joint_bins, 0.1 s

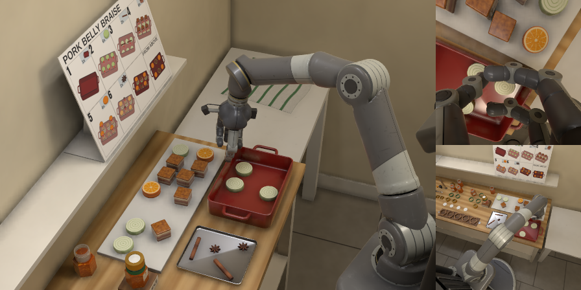R joints 29 35 25 84 -28 68 26, 694 -102 112, 12 9 -99, 65 -76 1, 66, tips 0 -45 176, 30 -21 141, 0 44 178, -30 -21 141. Torso joints 676. Base. Camera -219 1076 1376, 48 -59 -65, -78 -62 -1

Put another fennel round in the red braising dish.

130 143 134 108 128 133 109 110 128 128 128 128 128 128 128 128 128 128 128 128 129 128 128 128
